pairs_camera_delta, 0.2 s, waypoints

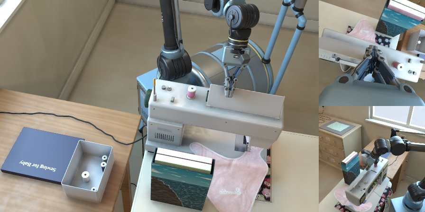R 239 -54 1217, -8 89 44, -99 -12 6, 0. Camera 1301, 3 -62 -78

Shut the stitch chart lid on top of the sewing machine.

position x=+4 y=-6 z=+27 rotation rx=+0.2 ry=+0.0 rz=-0.1
